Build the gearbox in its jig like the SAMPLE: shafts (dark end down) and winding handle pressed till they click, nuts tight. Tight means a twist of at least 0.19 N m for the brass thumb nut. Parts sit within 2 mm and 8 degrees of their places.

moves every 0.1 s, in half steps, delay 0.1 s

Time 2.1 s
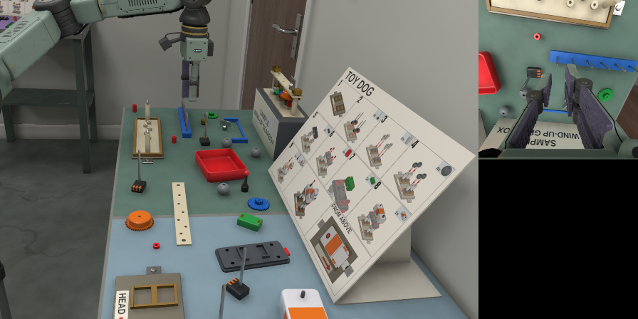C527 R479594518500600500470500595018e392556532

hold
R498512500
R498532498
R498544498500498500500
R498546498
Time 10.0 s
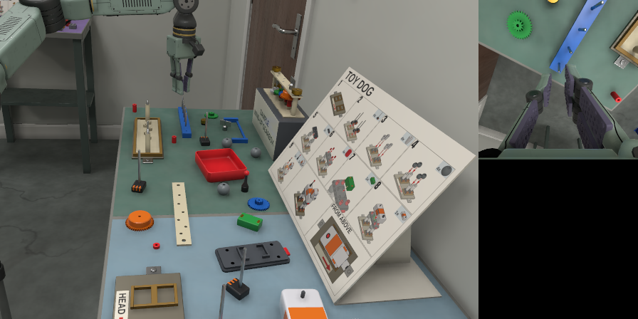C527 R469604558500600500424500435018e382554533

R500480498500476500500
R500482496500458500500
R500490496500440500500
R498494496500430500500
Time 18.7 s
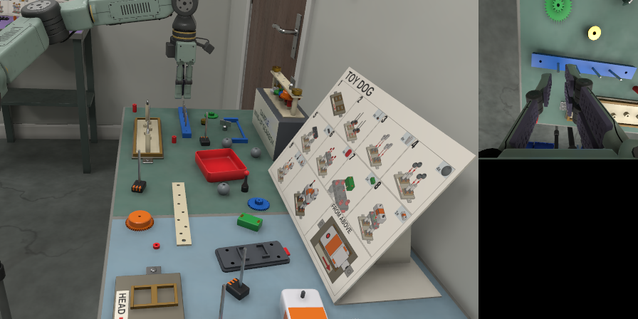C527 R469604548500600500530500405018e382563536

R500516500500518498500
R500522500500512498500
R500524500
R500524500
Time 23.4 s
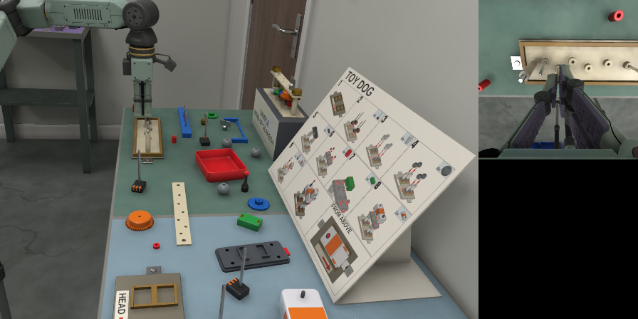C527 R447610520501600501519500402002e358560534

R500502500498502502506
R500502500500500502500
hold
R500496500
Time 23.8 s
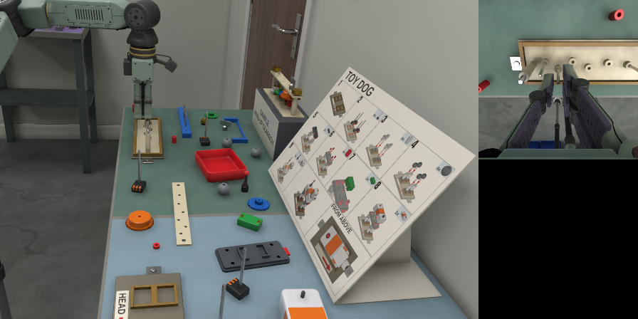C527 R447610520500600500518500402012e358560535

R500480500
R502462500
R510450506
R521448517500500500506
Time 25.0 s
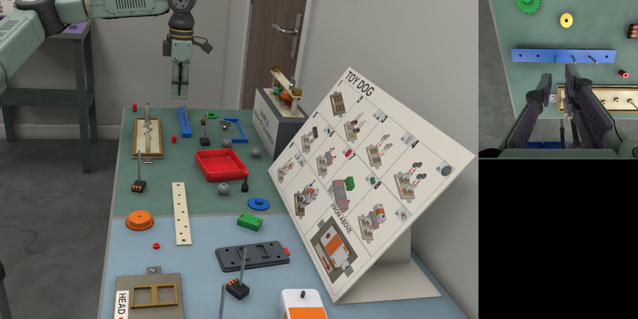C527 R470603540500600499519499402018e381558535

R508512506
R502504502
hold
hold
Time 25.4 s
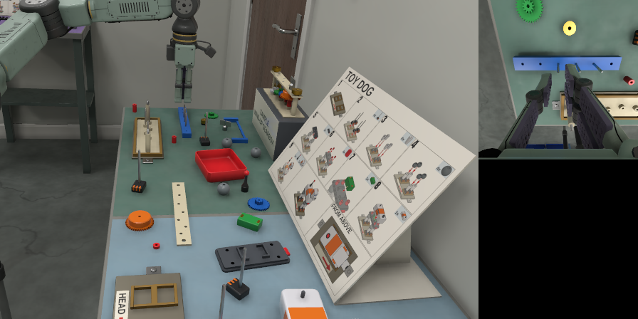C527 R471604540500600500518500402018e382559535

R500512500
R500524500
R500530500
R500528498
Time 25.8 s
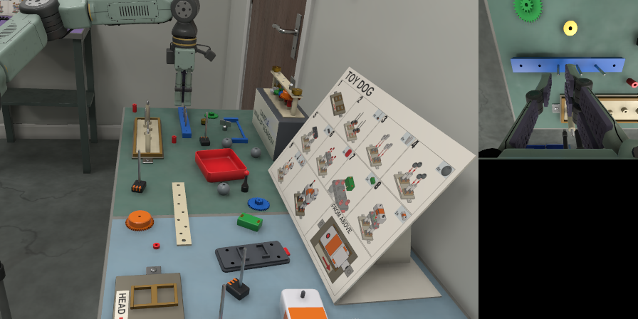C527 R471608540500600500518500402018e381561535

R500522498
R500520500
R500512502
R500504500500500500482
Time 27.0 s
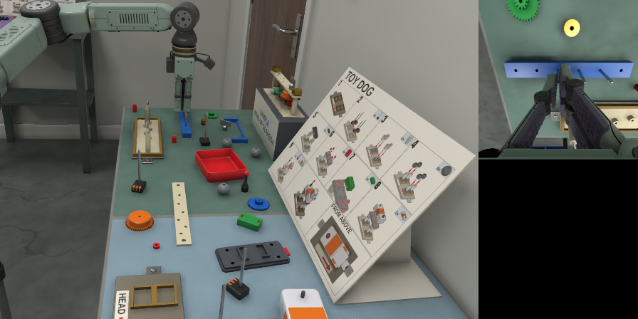C527 R471612540500600500518500402003e381562536

R500482500
R498462498500502500500
R491448486500510500500
R479444473500522502500
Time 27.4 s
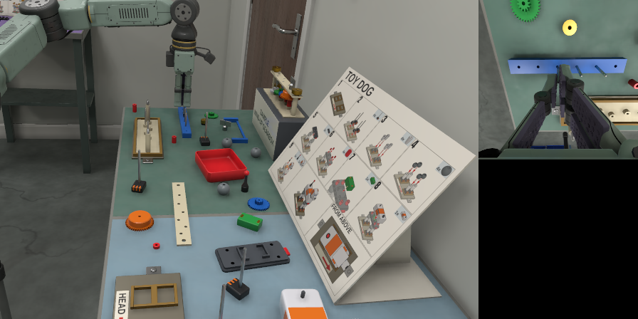C527 R470605539500600500515500401002e381559535

R460452456500536502500
R447464442500544502500
R441478437500546500500
R441492437498544502500
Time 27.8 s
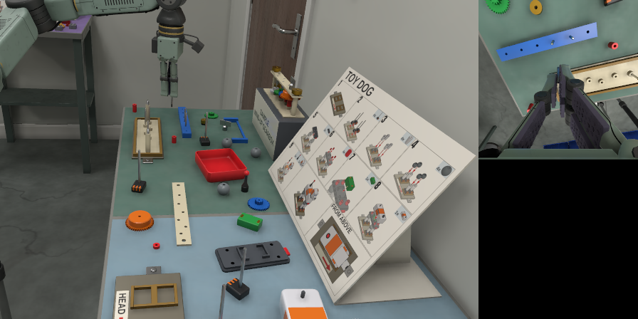C527 R460597528501600501485502401002e372556535

R452510444498542502500
R468522453498538502500e474508501
R480526463498528502500e480490495
R487524475498520502500e486494497
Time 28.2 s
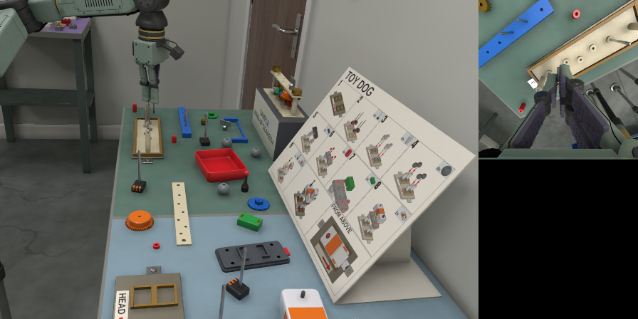C527 R452600517500600501458501409002e365556534

R495522488498510500500
R498522496
R500512500
hold
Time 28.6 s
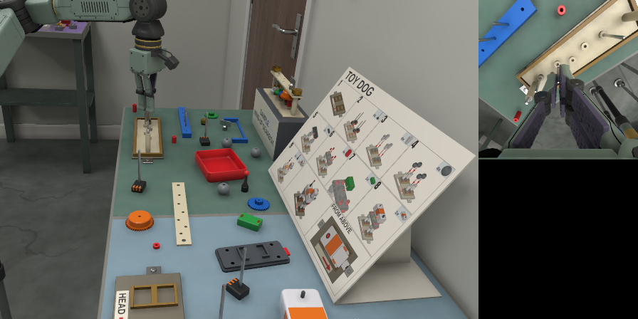C527 R451604516500600500454500411002e364558535

R500500500
hold
R500502500
R500508500
R500514502
R500516502
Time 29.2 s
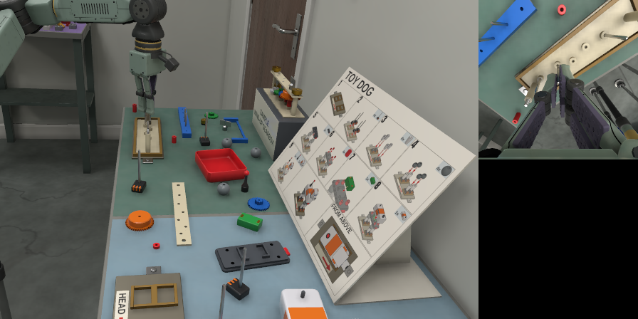C527 R451606516500600500454500411002e364559535

R500518500
R500518500
R500516500
R500516500
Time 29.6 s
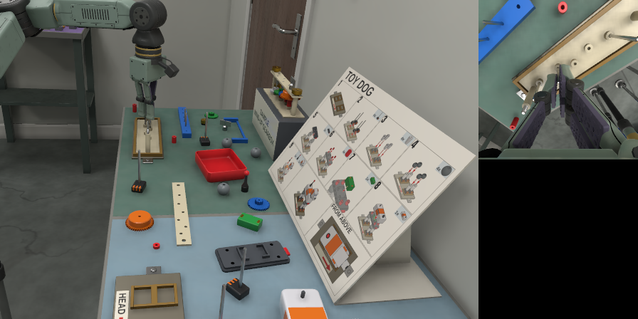C527 R451610516500600500454500411002e364560535

R500518500
R500520500
hold
hold
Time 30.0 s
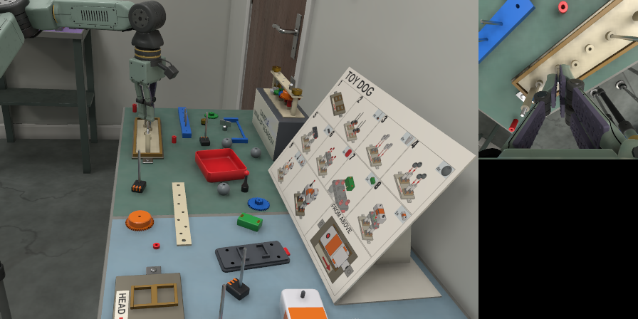C527 R451610516501600500454500411002e363561535

hold
R500508500
R500504500500500502510
R500502500500500502506
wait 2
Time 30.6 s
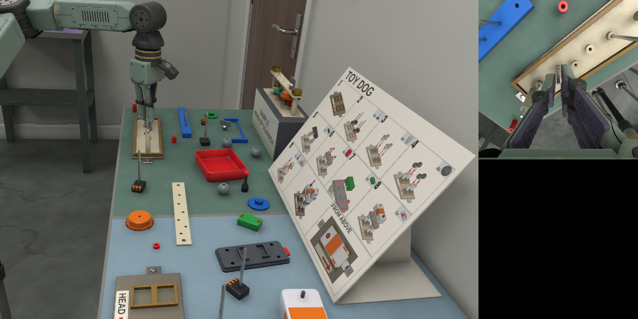C527 R451611516500600500454500411012e364561535

R500496500
R500480500
R502462500
R510446504500504498500
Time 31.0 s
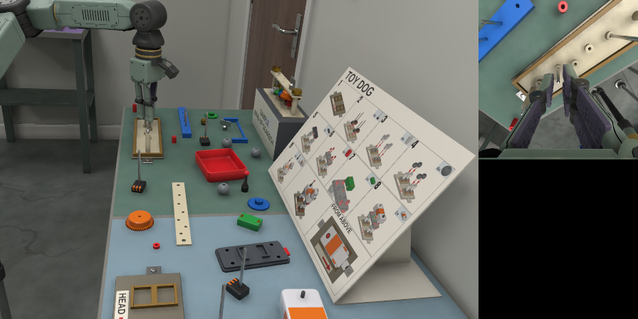C527 R451608516500600500454500411012e364559535

R523440513500508500506
R547452532500518500500
R568472551502528500500
R569500559502534500500
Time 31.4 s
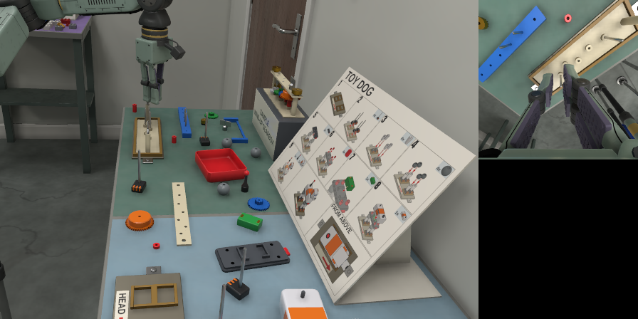C527 R458596521500600500446500416018e373556534

R562522555500534500500
R548534544500528500500
R533534531502522500500
R521526521502516498500
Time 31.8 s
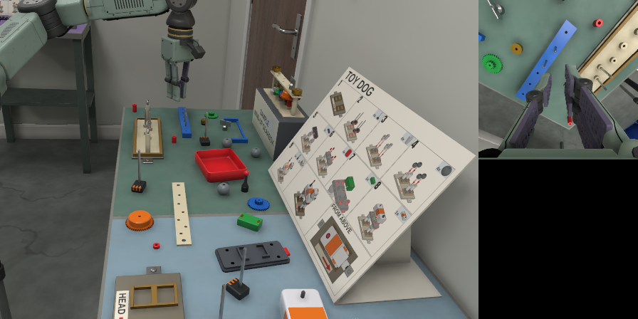C527 R470601531499600499429499430018e383560535

R513520515502512498500
hold
R502504502
hold
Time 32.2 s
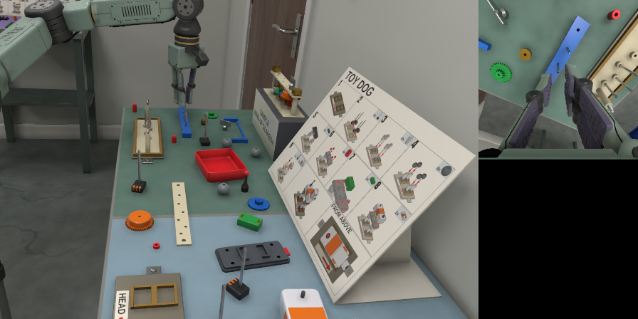C527 R473604534500600500424500435018e384562535

hold
R500504500500512500500
R500508500500522500500
R500514500500518500500
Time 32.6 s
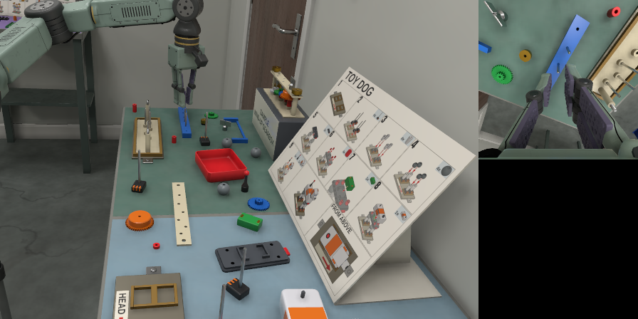C527 R473605534500600500419500442018e384563536

R500520500500510500500
R500524500
R500524500
R500522500
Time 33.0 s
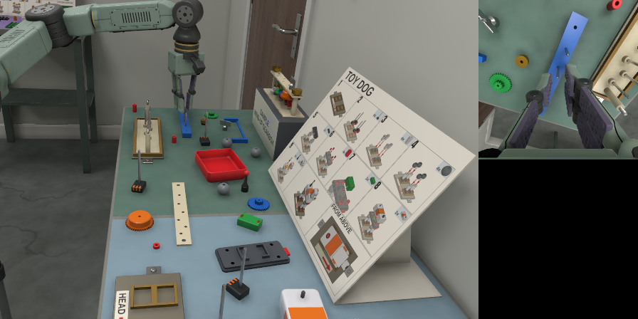C527 R473610534500600500416500445018e384565536

R500520500
hold
R500504502500500500482
hold
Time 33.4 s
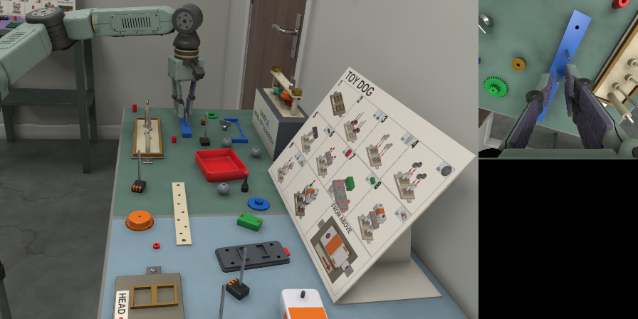C527 R473612534500600500416500445018e384567537

R500500500
hold
hold
hold
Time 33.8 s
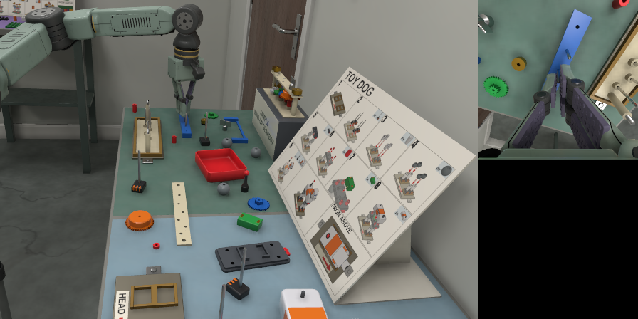C527 R473612534500600500416500445003e384567537

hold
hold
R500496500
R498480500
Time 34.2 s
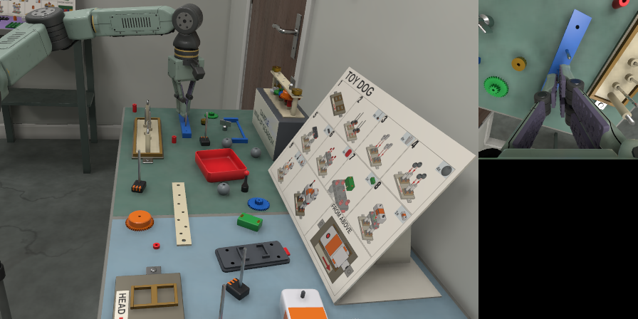C527 R473612534500600500416500445002e384566537

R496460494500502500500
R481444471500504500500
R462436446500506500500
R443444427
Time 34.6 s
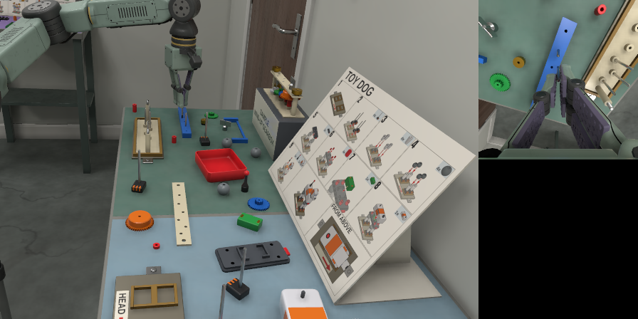C527 R469601528501600501415501448005e381561536

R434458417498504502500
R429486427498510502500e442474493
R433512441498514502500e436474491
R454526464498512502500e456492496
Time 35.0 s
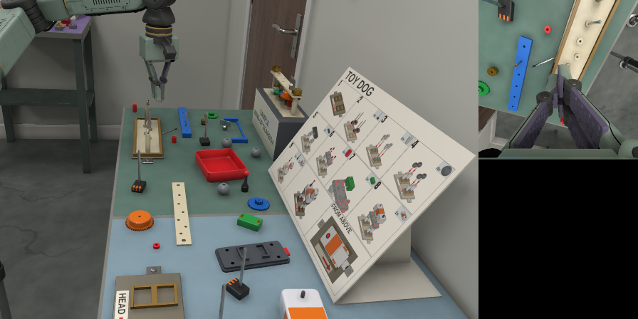C527 R456596514501600501412501452000e372557535

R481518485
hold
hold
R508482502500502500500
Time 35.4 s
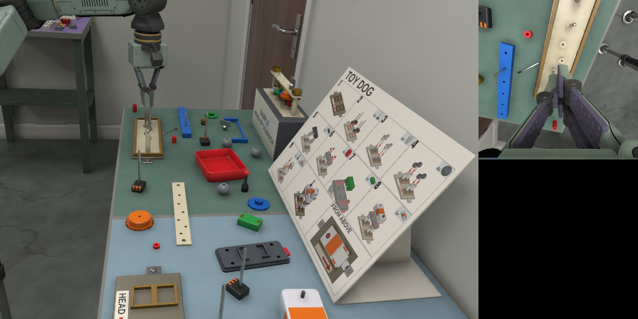C527 R452599511500600500410500456000e366555534

R520468507500502500518
R543470524500502500500
R564484541
R570512551
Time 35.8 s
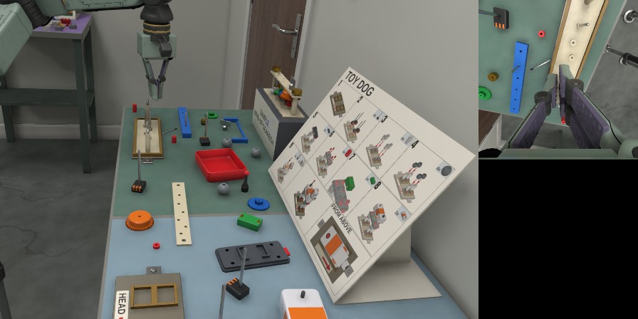C527 R460594516500600500410500457009e374553534

R564536553500498500500
R550544542
R541538528502500498500
R529528517
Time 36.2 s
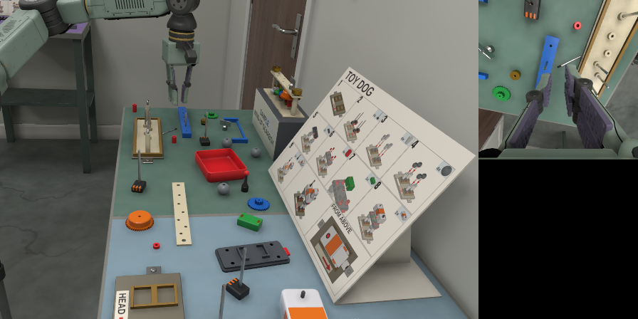C527 R472601525499600500410499457018e384557534

R518520511
R508510504
R502504502
hold
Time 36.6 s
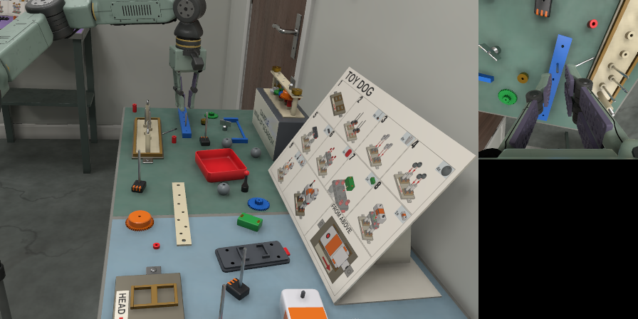C527 R474604526500600500410500457018e386559534

hold
R500512500500502500500
R500524500
R500528502
R500526500
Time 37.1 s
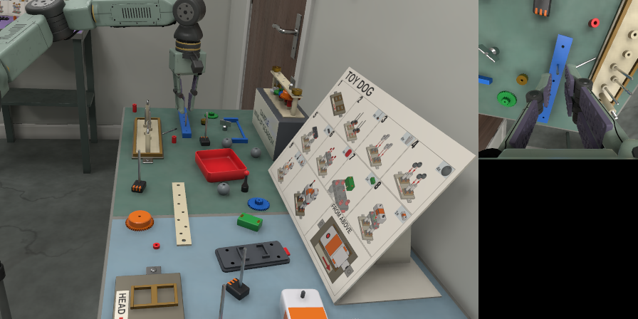C527 R474607526500600500409500458018e385561535

R500524500
R500520500
R500512500
R500504500500500500482
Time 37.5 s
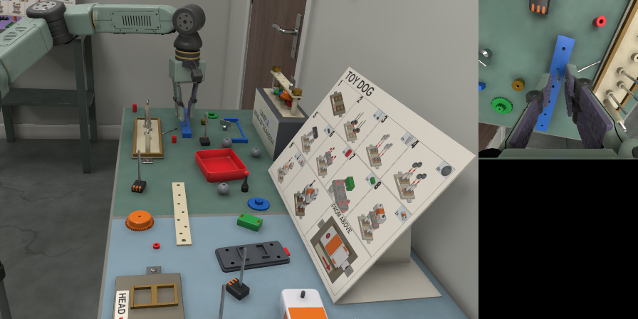C527 R474612526500600500410500457018e385563536

hold
hold
hold
hold
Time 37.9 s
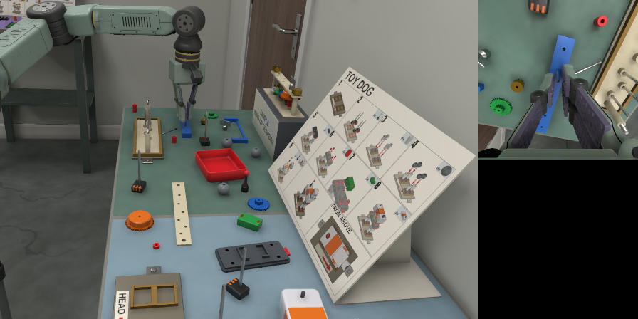C527 R474612527500600500410500457006e385563536

hold
hold
hold
R500498500
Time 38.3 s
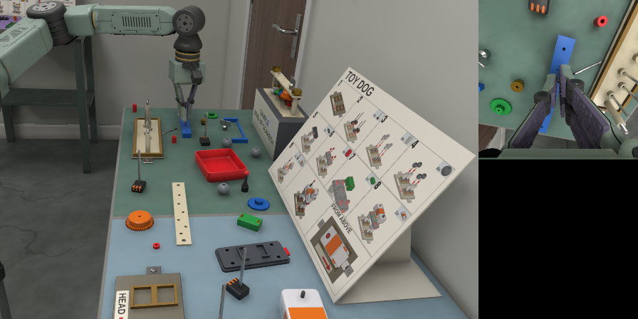C527 R474612526500600500410500457003e385563536

R500480500
R496460496
R481444483500498500500
R461436466500494500500
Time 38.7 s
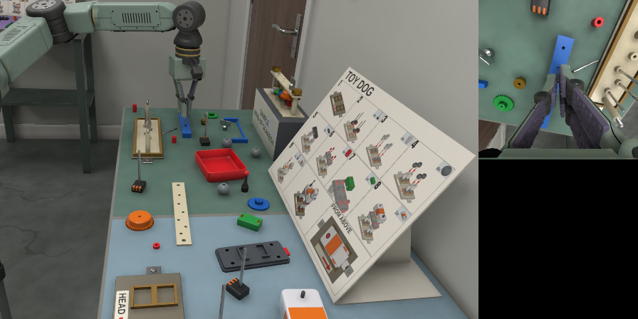C527 R474606526500600500410500457003e384559535

R436446451
R418464444
R416488448498502502500
R428508457498504502500
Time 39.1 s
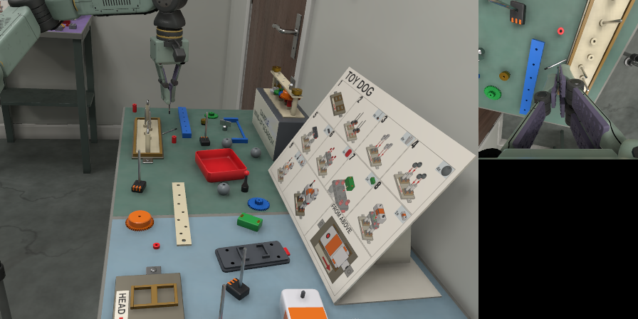C527 R459596515501600501411501455003e371554534

R453526472498504502500
R475536485
R490534494
R496526498
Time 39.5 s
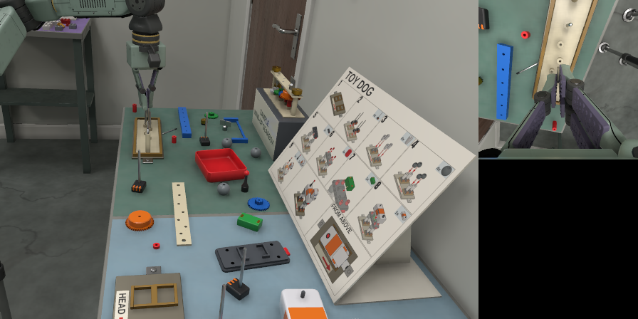C527 R450602510500600501410500457003e365558535

R500514500
hold
hold
hold
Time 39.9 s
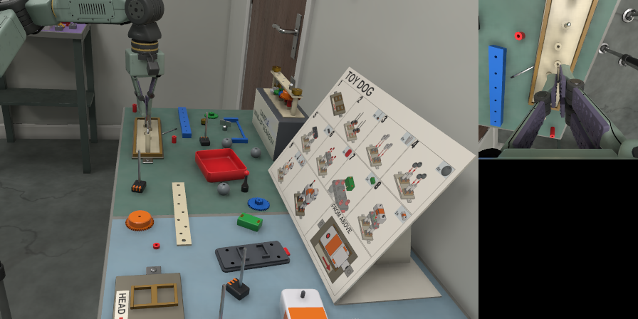C527 R450605510500600500410500457003e365559535

R500508500
R500514500
R500518500
R500518500
R500516500
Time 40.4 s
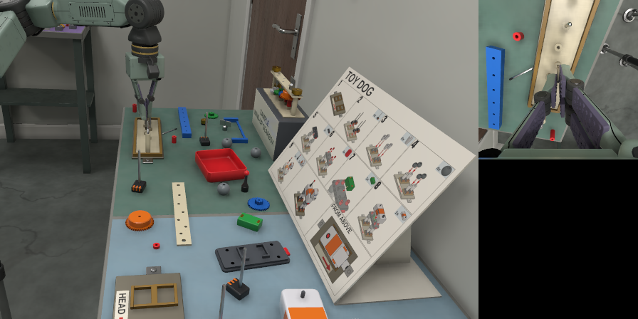C527 R450608510500600500410500457003e365560535

R500516500
R500518500
R500518500
R500520500
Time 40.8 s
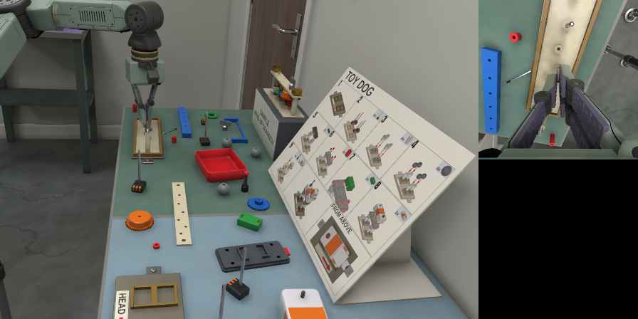C527 R450610510500600501410501457003e365561536

hold
hold
hold
R500508500
R500502500500500500510
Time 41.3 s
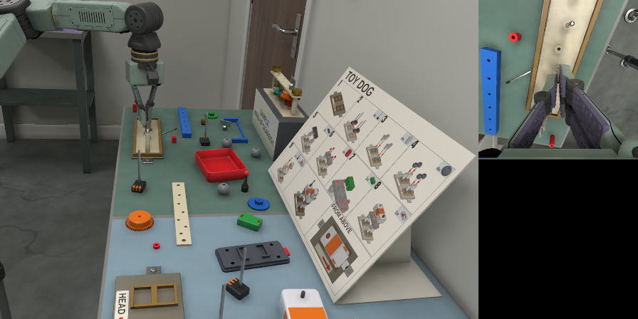C527 R450610510500600500410501457003e364562536

R500502500500500500506
hold
hold
R500496500
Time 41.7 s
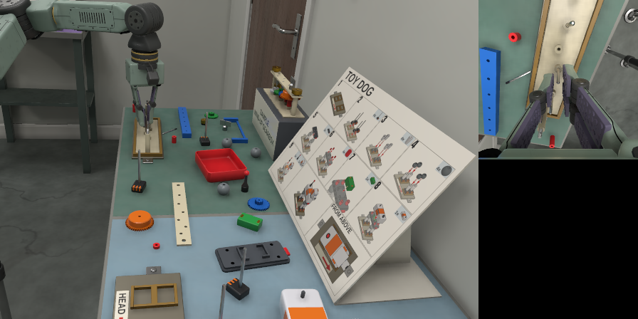C527 R450610510500600500410500457012e364562536

R500478500
R502460500500502500500
R510450504500516500500
R520454511500532502500
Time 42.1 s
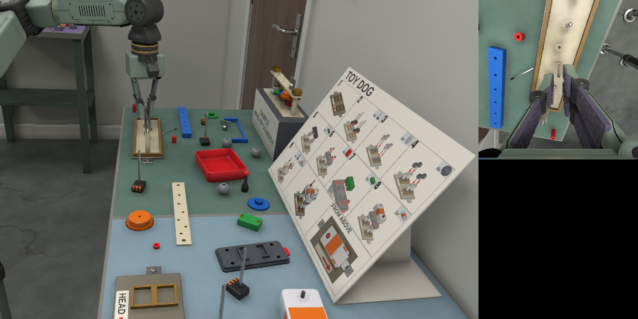C527 R451603510501600500408501462012e365559535

R533470520500552502500e536498502
R543492528500568500500e534488498
R548518536500574500500e532502501
R544536538500572500500e534526508
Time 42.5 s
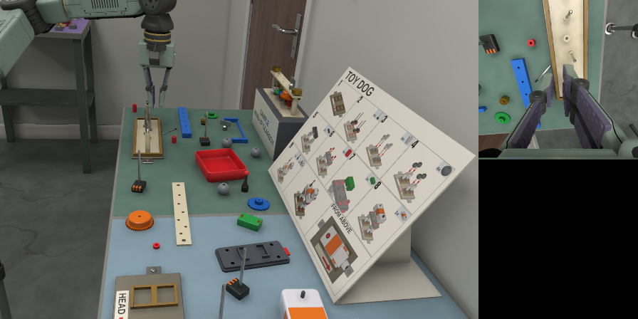C527 R460601516500600500400500507012e373558535

R535548532500566500500
R527548527502562498500
R517542519502552498500
R511536513500540498500
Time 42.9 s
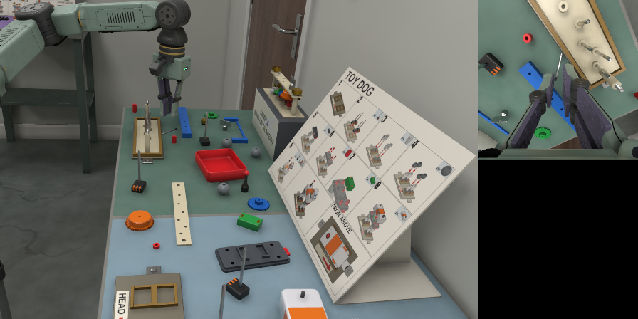C527 R465609522500600500412500547012e378565537

R508526508500528498500
R506516506502518500500
R502508502
R500504500500502500500
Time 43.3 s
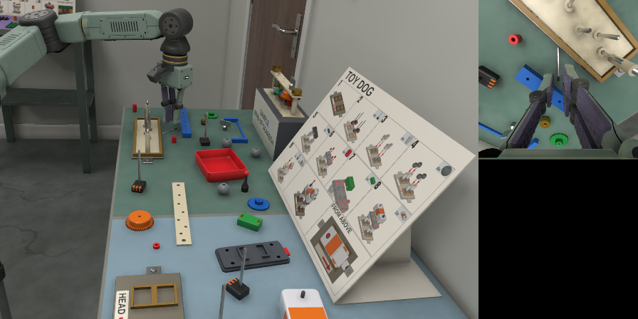C527 R467614523500600500422500563012e379569538

hold
hold
R500508500500498500500
R500516500500496500500
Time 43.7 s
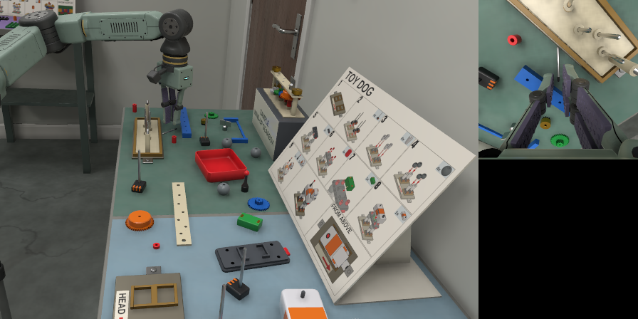C527 R467615523500600500422500563012e379570538

R500520500
R500520500
R500518500
R500516500
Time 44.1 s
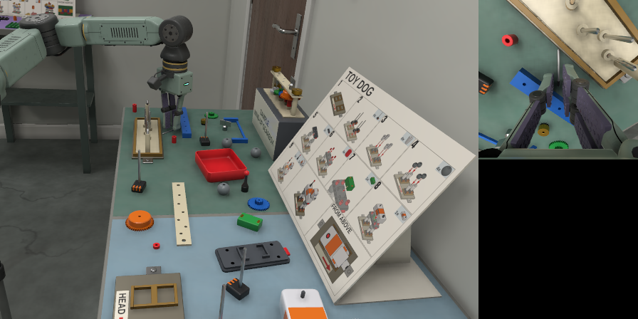C527 R467619523500600500421500562012e379572538

hold
R500502500
R500502500500500500494
R500502500500500500494
R500502500500500500494
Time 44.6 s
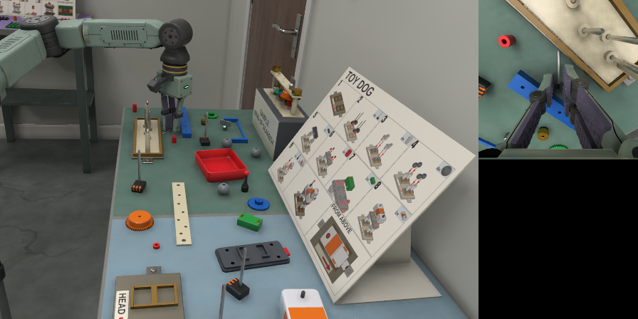C527 R467620523500600500421500562010e379572538

R500502500500500500493
R500500500
hold
hold
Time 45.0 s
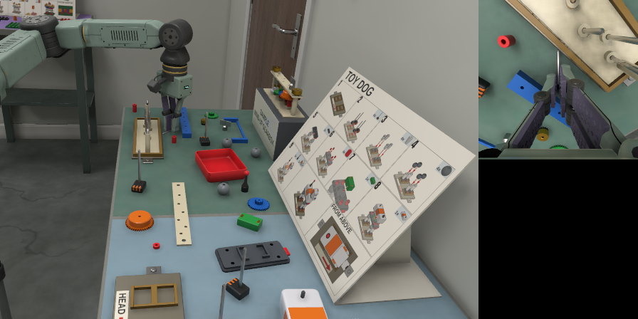C527 R467621523500600500421500562003e379572538

hold
hold
hold
R500496500500496500500
R500494500500490500500
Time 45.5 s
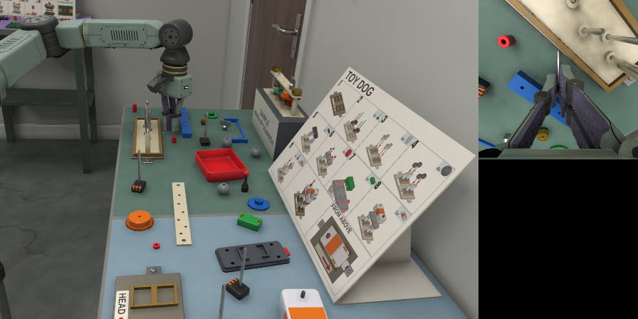C527 R467621523500600500421500561003e379572538

R500494500500484500500
R498496500500478500500
R498498500500470500500
R498498500500466500500
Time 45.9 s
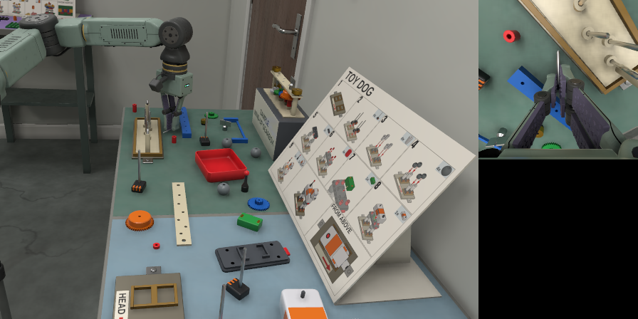C527 R467619523500600500413500550003e378571538

R498498500500464500500
R498498500500460500500
R498500500500458500500
R498500500500460500500
